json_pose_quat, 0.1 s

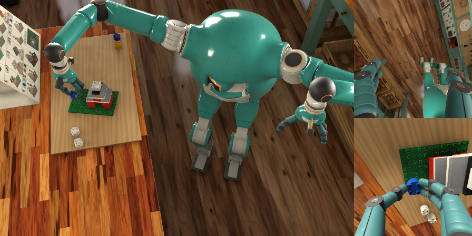R 337 -599 890, -1 4 -100, -11 99 4, 22, tips 0 -19 144, 12 19 146, -12 21 146. L 371 296 1033, 1 0 -100, 0 -100 0, 126, tips 0 75 145, 12 -74 147, -12 -74 147. Base. Camera 1152 112 2158, -53 -17 -83, -29 96 -1
{"right": {"position": [0.337, -0.599, 0.890], "rotation": [0.001, 0.056, -0.998, -0.022], "gripper": 0.022, "thumb": [0.000, -0.019, 0.144], "index": [0.012, 0.019, 0.146], "middle": [-0.012, 0.021, 0.146]}, "left": {"position": [0.371, 0.296, 1.033], "rotation": [0.000, 1.000, 0.000, 0.003], "gripper": 0.126, "thumb": [0.000, 0.075, 0.145], "index": [0.012, -0.074, 0.147], "middle": [-0.012, -0.074, 0.147]}, "base": [0.000, 0.000, 0.000]}

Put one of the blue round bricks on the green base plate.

{"right": {"position": [0.333, -0.595, 0.868], "rotation": [0.001, 0.083, -0.996, -0.022], "gripper": 0.007, "thumb": [0.000, -0.002, 0.137], "index": [0.012, 0.006, 0.142], "middle": [-0.012, 0.005, 0.140]}, "left": {"position": [0.371, 0.296, 1.032]}}
